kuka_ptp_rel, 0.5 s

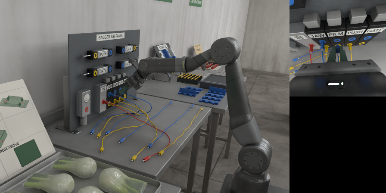R joints 3 31 69 5 35 -6, 736 -94 136, 71 1 -71, 0 -100 -1, 12. Torso joints 295. Base. Camera 52 1123 538, 40 -87 -29, -90 -43 6

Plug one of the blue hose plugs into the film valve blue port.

PTP_REL {A1 -0.08, A2 2.44, A3 -3.43, A4 -0.03, A5 0.47, A6 -0.36}
GRIP(0.0)
